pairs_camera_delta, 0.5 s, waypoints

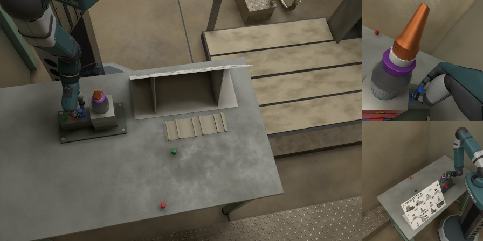R -358 -33 1246, 6 39 92, -28 89 -36, 6, tips 15 31 124, 15 61 125, 7 44 65. Base. Camera 1296, 8 -36 -93

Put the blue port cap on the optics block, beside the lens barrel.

position x=+3 y=+0 z=+4 rotation rx=+0.1 ry=-0.2 rz=-0.5 grip=-6 thumb thumb_x=+0 thumb_y=+4 thumb_z=-1 index index_x=+0 index_y=-4 index_z=-1 middle middle_x=+0 middle_y=+0 middle_z=+2 | base forward=+0 left=+0 turn_left=+0.0
